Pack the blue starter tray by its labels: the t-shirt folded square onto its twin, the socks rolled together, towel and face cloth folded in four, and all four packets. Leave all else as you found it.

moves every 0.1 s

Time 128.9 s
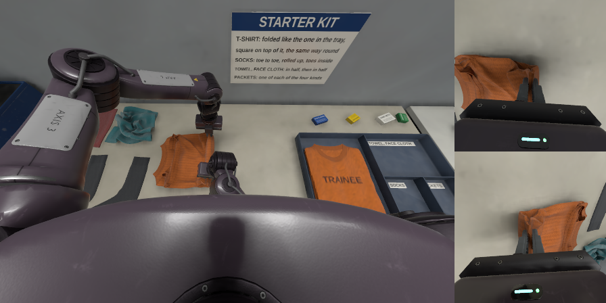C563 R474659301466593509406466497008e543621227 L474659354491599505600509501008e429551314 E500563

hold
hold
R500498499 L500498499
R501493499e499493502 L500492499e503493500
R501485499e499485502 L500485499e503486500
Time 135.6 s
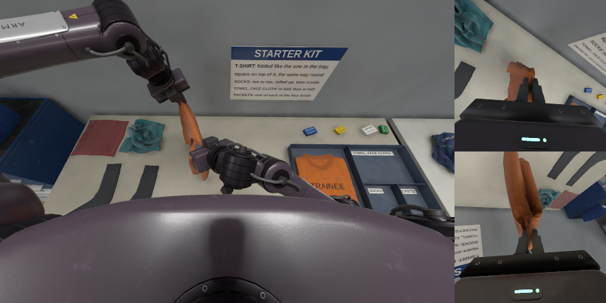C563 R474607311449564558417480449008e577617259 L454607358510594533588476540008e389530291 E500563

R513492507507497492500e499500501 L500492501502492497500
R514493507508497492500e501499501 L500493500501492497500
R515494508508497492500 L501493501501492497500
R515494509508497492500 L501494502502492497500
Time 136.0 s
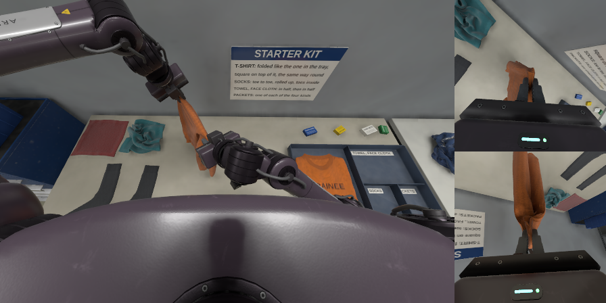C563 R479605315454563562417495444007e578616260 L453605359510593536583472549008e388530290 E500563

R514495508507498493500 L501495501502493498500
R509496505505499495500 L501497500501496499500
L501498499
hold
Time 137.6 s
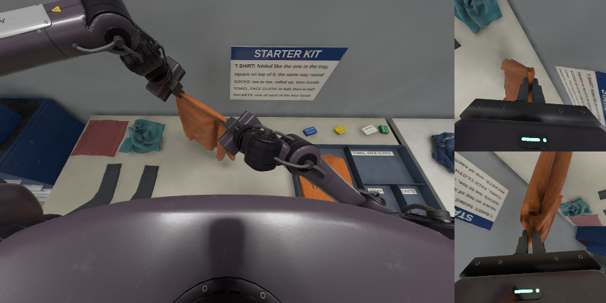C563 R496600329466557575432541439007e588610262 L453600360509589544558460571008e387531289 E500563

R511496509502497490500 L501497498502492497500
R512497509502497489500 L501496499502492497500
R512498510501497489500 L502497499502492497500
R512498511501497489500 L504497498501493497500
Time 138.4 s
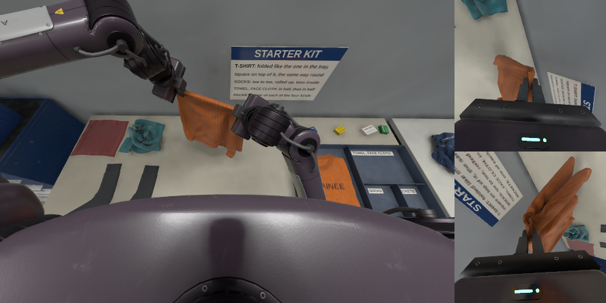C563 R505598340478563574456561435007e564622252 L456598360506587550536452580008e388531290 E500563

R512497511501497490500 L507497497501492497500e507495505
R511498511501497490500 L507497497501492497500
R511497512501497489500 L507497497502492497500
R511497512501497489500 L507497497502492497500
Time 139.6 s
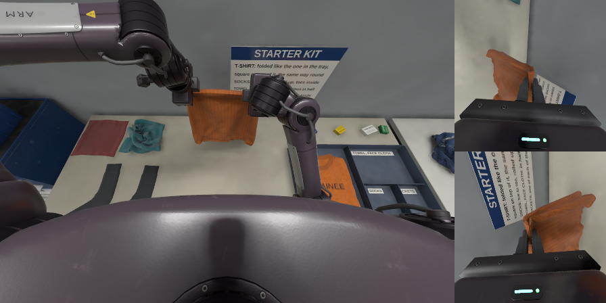C563 R518597356498566575498575434007e559619266 L465597357500583556501444583008e397523295 E500563

R503499502 L502499497
hold
R500499498501500499500
hold
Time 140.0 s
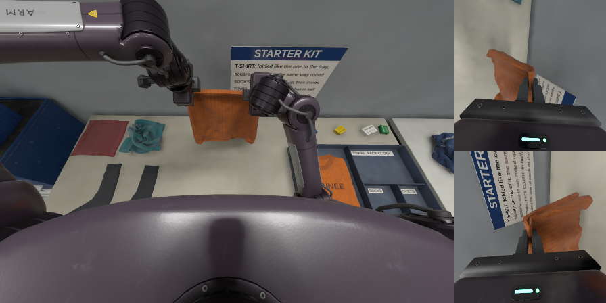C563 R518597357499566575500575434007e560618267 L465597357500583556500444583008e398522295 E500563

hold
hold
hold
hold
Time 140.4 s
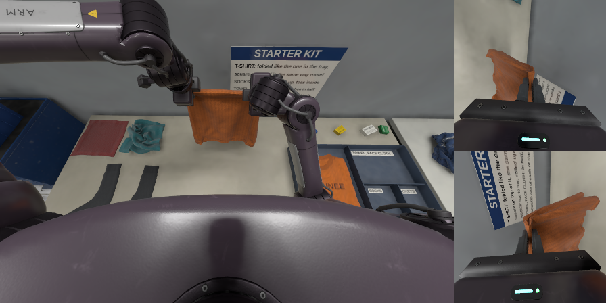C563 R518597357499566575500575434007e560618267 L465597357500583556500444583008e398522295 E500563

R501498498 L501499498
hold
hold
hold
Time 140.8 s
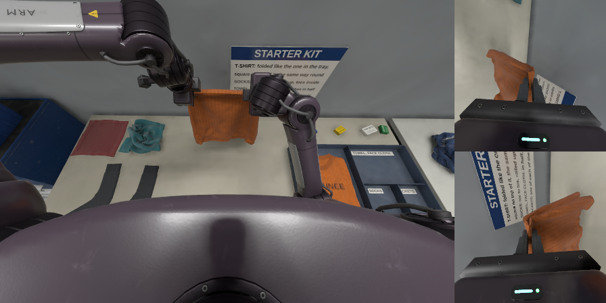C563 R518596357499566575500575434007e560618267 L465597357500583556500444583008e398522295 E500563

hold
hold
hold
hold
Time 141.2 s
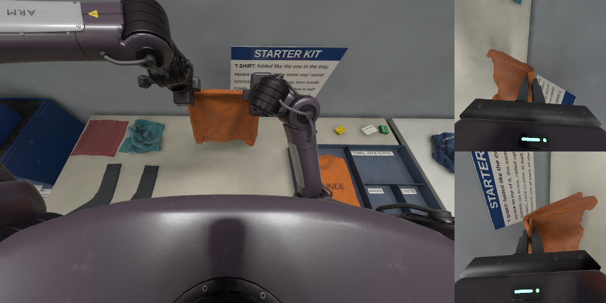C563 R518597357499566575500575434007e560618267 L465597357500583556500444583008e398522295 E500563

hold
hold
hold
hold
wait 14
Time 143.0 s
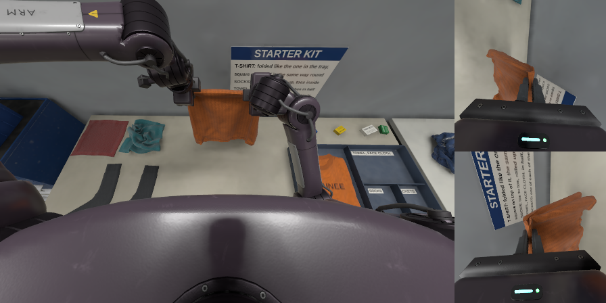C563 R518597357499566575500575434007e560618267 L465597357500583556500444583008e398522295 E500563

R502498503 L501497503501499500500
R502496509499500500500 L502496509
R503495515 L503495515502500500500
R503494520 L503493520503500500500
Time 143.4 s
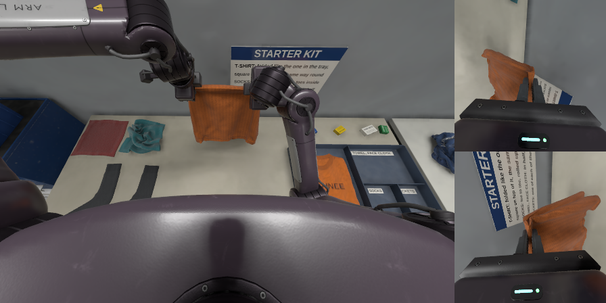C563 R519595362499567574500574433007e557617270 L466595362499582558500442582008e399522297 E500563

R504492522499500500500 L504492522
R504492521 L504492521502500500500
R504492520 L503492520503500500500
R504492520499500499500 L504492520503500500500e509498505
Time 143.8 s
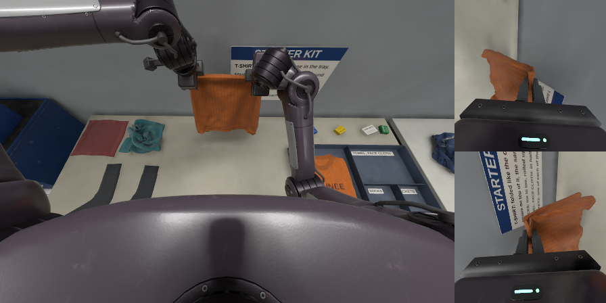C563 R520592372499568573500573432007e554614276 L467592372499580560500440580008e402522298 E500563

R504492520 L504492521503500500500e510498505
R504492521 L503492521503500500500e510500506
R504492521499500500500 L503493521e510501506
R504492520 L503492520502500500500
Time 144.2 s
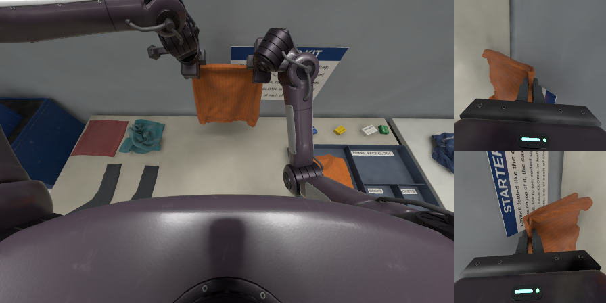C563 R522589382499570572500572430007e552609284 L469590382499578562500438578008e406521300 E500563

R503494516 L503493516503500500500
R502495511 L502494511
R501496504500500500500 L501496504
hold
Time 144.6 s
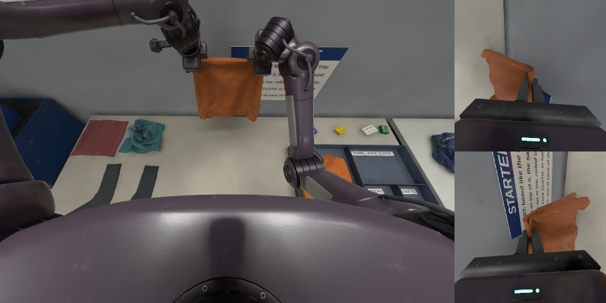C563 R522588386499570572500572430007e552606288 L469588386499577564500436577008e409521301 E500563

hold
hold
hold
B500499500
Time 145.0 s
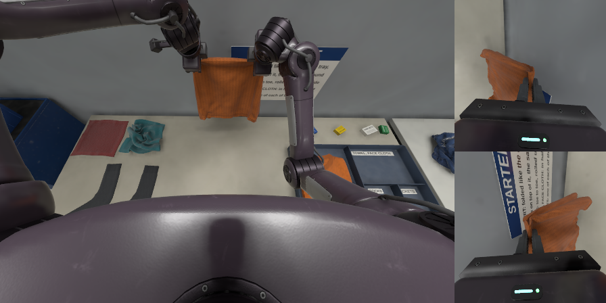C563 R522588387499570572500572430007e552606288 L469588386499577564500436577008e409521301 E500563

B498494500
B496487500
B494480500
B491474499
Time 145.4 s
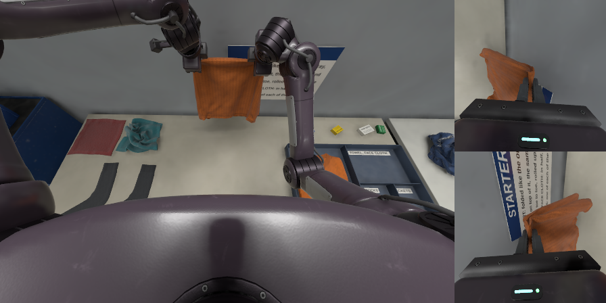C563 R523588386500570572500572430007e552606288 L470588386499577564500436577008e409521301 E500563

B489467499
B488461499
B486456500
B484452500
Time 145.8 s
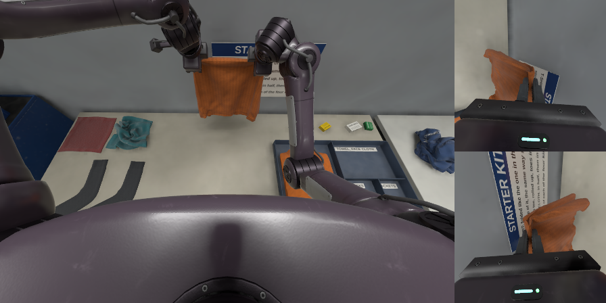C563 R522588386499570572500572430007e552606288 L470588386499577564500436577008e409521301 E500563

B483447499
B482443499
B481441499
B480439499
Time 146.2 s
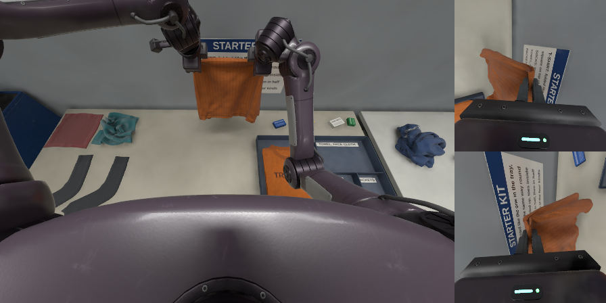C563 R522588386499570572500572430007e548606289 L469588386499577564500436577008e406521302 E500563

B479437499
B479435500
B480435500
B480436499
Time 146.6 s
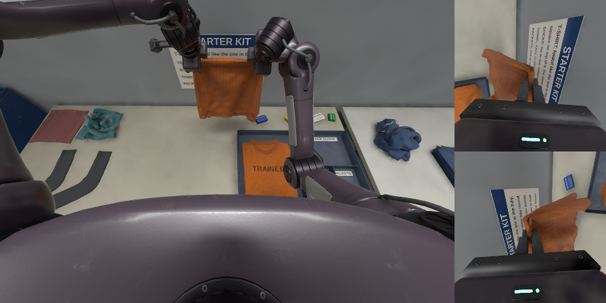C563 R522588387499570572500572430007e548606289 L469588386499577564500436577008e405521303 E500563

B480438499
B480440499
B481443499
B483447499
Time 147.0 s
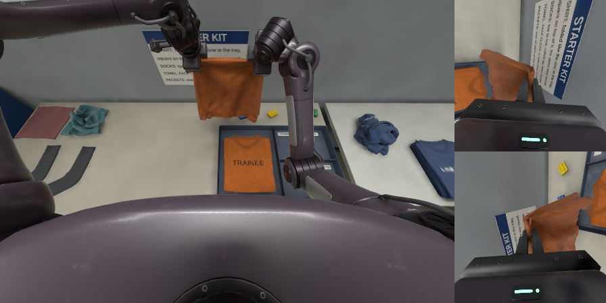C563 R522588387499570572500572430007e548606289 L469588386499577564500436577008e405521302 E500563

B484451500
B486456500
B487461500
R498499499 B489467499
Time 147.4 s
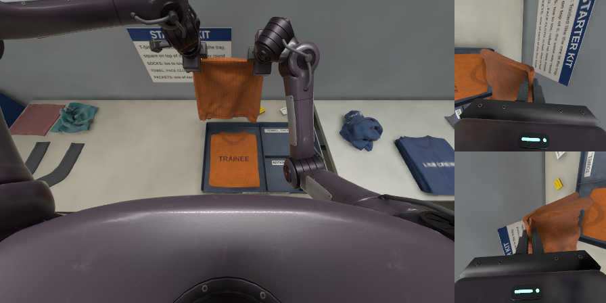C563 R522588387499570572500572430007e549606289 L469588386499577564500436577008e406521302 E500563

B491473499
B494479500
B496486500
B498493500
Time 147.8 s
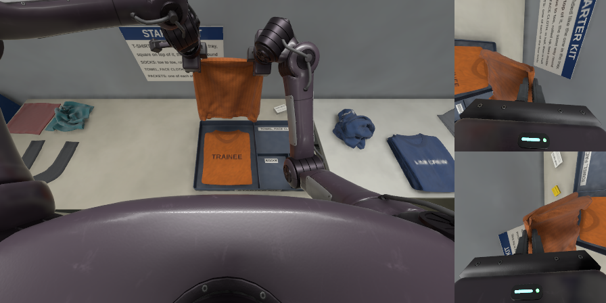C563 R522588387499570572500572430007e550606289 L469588386499577564500436577008e407521302 E500563

hold
hold
hold
hold
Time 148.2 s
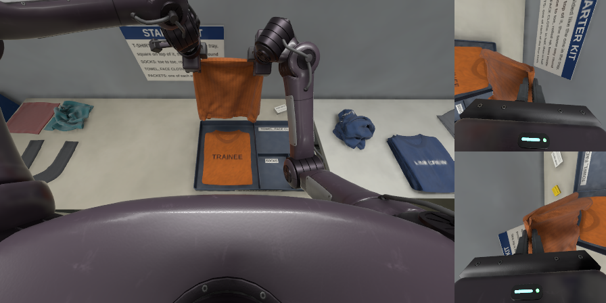C563 R522588387499570572500572430007e552606288 L469588386499577564500436577008e409521301 E500563

hold
hold
hold
hold
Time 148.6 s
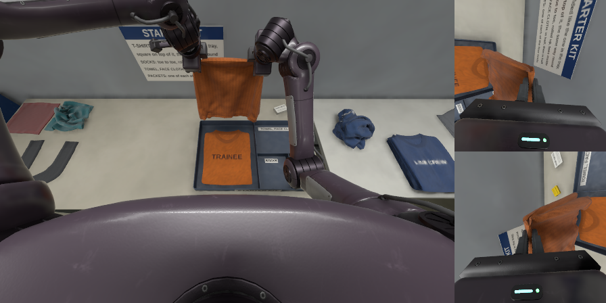C563 R522588387499570572500572430007e551606288 L469588386499577564500436577008e408521301 E500563

hold
hold
hold
hold
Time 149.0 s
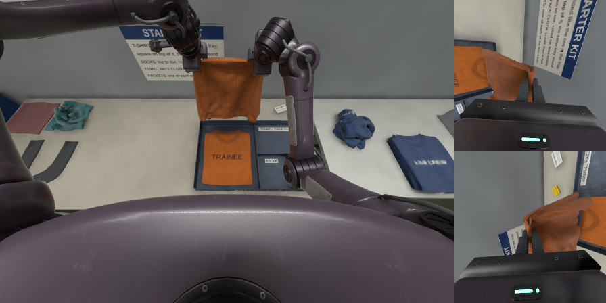C563 R522588387499570572500572430007e552606288 L469588386499577564500436577008e409521301 E500563

hold
hold
hold
hold
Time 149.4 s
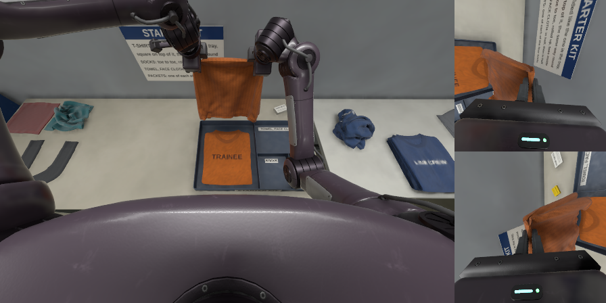C563 R522588387499570572500572430007e552606288 L469588386499577564500436577008e409521301 E500563

hold
hold
hold
hold
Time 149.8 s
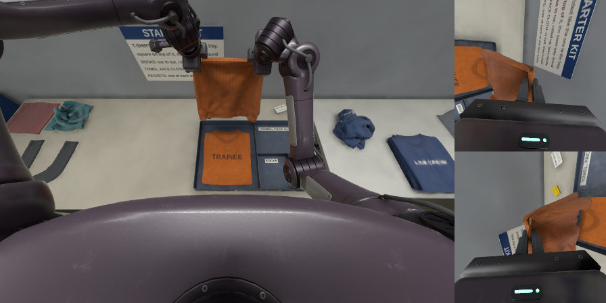C563 R522588387499570572500572430007e552606288 L469588386499577564500436577008e409521301 E500563

hold
hold
R500499505 L500499505
R500500512499500500500 L500499513501500500500
R501501520 L500501520502500500500
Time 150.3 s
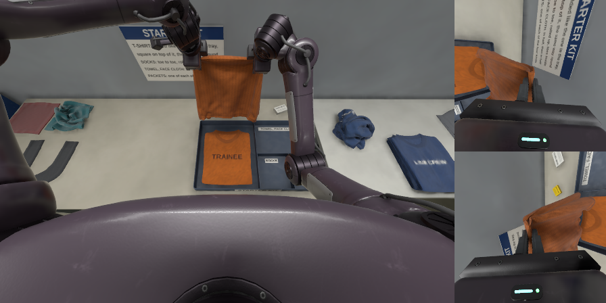C563 R522588391499570571500571430007e552604290 L469588391499576565500435576008e410522303 E500563

R500502525499500500500 L500502525
R501502525499500500500 L500503525502500500500
R500503521499500500500 L500503522
R500504516499500500500 L500504517503500500500
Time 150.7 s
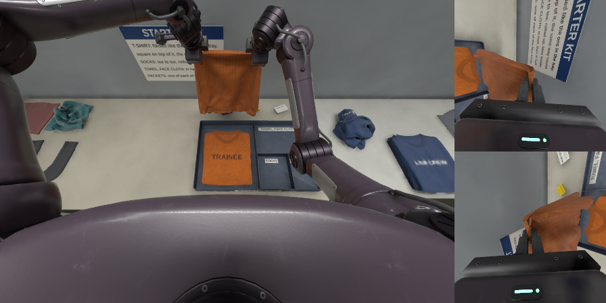C563 R522590400499572570500570428007e555597296 L469590400499575566500434575008e414524305 E500563

R500504512499500501500 L499504512
R500505507499499500500 L499507507
R500508503498500500500 L500509503
R500514501 L500513501e507505504
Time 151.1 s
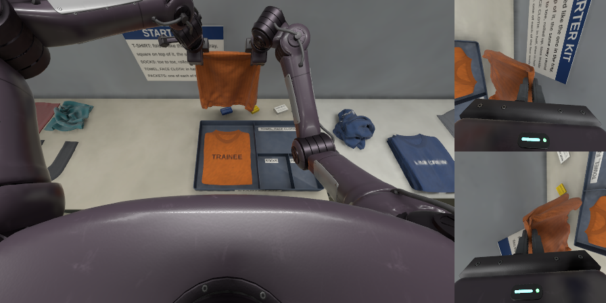C563 R522594405499574568499568426007e556595298 L469594405499574567501433574008e416527307 E500563

R500518500499500500500 L500518500499500500500e508507505
R501522500498499500500 L501522500
R501525500 L501525500499499500500
R500526499499500500500 L500525500499499500500
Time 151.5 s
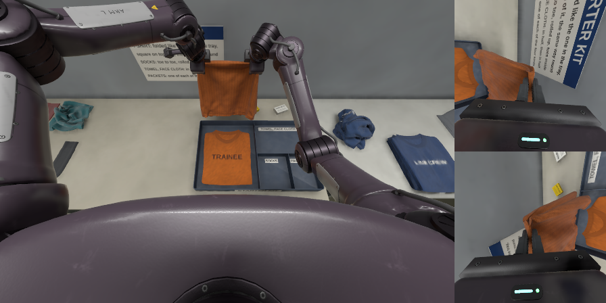C563 R522603406498575566500566425007e558596297 L469603406499575566500434575008e418531308 E500563

R500524498499500500500 L499524499499500500500
R500520497498500500500 L499521497499500500500
R500518495 L500517494499500500500
R500515489499500499500 L500515488499500500500
